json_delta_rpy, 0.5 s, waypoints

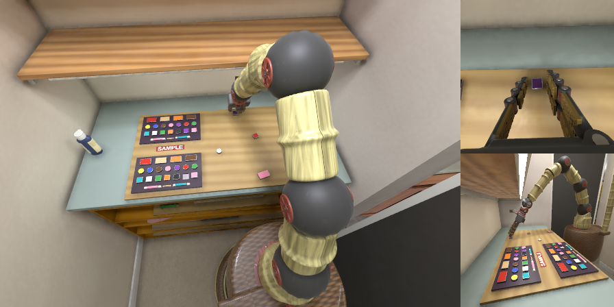R 747 -58 54, 52 -8 -85, -15 -99 0, 38. Camera 46 172 780, 52 -15 -84, -28 -96 0

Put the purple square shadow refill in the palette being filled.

{"arm": {"position": {"x": 0.1, "y": 0.3, "z": -12.7}, "rotation": {"roll": 0.3, "pitch": 1.3, "yaw": 0.2}, "grip": 0.17}}
